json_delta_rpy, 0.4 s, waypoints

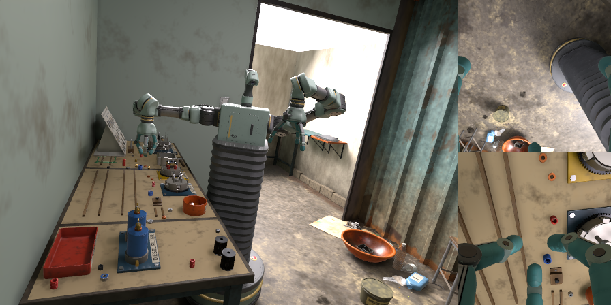R 371 -446 171, 0 1 -100, 19 98 1, 33, tips 0 -24 147, 21 12 147, -22 13 147. L 495 215 343, 0 0 -100, 0 -100 0, 142, tips 0 82 147, 71 -41 147, -71 -41 147. Base. Camera 1654 51 550, -97 -7 -24, -10 99 13

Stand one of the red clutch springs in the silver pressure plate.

{"right": {"position": {"x": -2.0, "y": -44.1, "z": -7.1}, "rotation": {"roll": -0.3, "pitch": -0.2, "yaw": -1.5}, "grip": 0.18, "thumb": {"thumb_x": 0.0, "thumb_y": 1.0, "thumb_z": -0.2}, "index": {"index_x": -1.3, "index_y": -0.5, "index_z": -0.6}, "middle": {"middle_x": 2.2, "middle_y": -0.9, "middle_z": -0.7}}, "left": {"position": {"x": -0.1, "y": 0.2, "z": 0.0}, "rotation": {"roll": 0.0, "pitch": 0.1, "yaw": 0.0}}, "base": {"forward": 0.1, "left": 0.0, "turn_left": 0.0}}
